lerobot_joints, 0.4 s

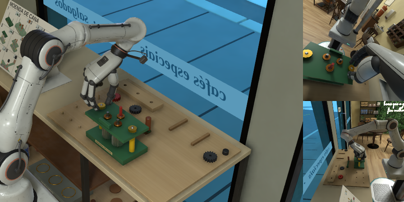R joints -8 25 82 -39 138 149, 508 93 157, 0 0 -100, -97 23 0, 31, tips 21 40 177, 34 92 178, 9 92 178, -14 60 80, -31 58 73. Torso joints 506. Base. Camera -379 -1063 1176, 58 58 -57, 73 -68 5
{"j1.pos": -8.1, "j2.pos": 24.7, "j3.pos": 82.3, "j4.pos": -38.8, "j5.pos": 137.5, "j6.pos": 149.0, "grip.pos": 23, "thumb_x.pos": 21.0, "thumb_y.pos": 40.1, "thumb_z.pos": 176.6, "index_x.pos": 34.3, "index_y.pos": 92.3, "index_z.pos": 178.3, "middle_x.pos": 8.9, "middle_y.pos": 92.0, "middle_z.pos": 177.9, "ring_x.pos": -13.9, "ring_y.pos": 60.2, "ring_z.pos": 80.2, "little_x.pos": -31.3, "little_y.pos": 58.5, "little_z.pos": 72.8, "t1.pos": 506.1, "forward.pos": 0.0, "left.pos": 0.0, "turn_left.pos": 0.0}

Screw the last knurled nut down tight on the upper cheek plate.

{"j1.pos": -18.1, "j2.pos": 22.8, "j3.pos": 84.0, "j4.pos": -62.3, "j5.pos": 140.3, "j6.pos": 112.9, "grip.pos": 27, "thumb_x.pos": 21.0, "thumb_y.pos": 37.9, "thumb_z.pos": 176.6, "index_x.pos": 33.3, "index_y.pos": 94.9, "index_z.pos": 178.3, "middle_x.pos": 9.0, "middle_y.pos": 95.2, "middle_z.pos": 177.9, "ring_x.pos": -13.9, "ring_y.pos": 57.3, "ring_z.pos": 88.3, "little_x.pos": -30.5, "little_y.pos": 56.0, "little_z.pos": 81.3, "t1.pos": 506.0, "forward.pos": 0.1, "left.pos": 0.1, "turn_left.pos": 0.0}
